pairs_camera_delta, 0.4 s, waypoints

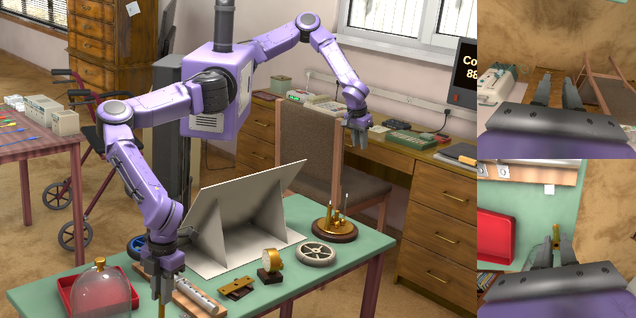R -178 318 1323, -6 93 35, 82 25 -51, 18. L 443 -57 2076, 18 83 52, -63 -31 71, 26. Base. Camera 884, 6 -93 -35

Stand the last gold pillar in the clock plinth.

R: position x=+114 y=-71 z=+69 rotation rx=+0.1 ry=+0.0 rz=+0.0 grip=-18 | L: position x=+0 y=+0 z=+1 rotation rx=-0.1 ry=+0.0 rz=+0.0 | base forward=+0 left=+0 turn_left=+0.0
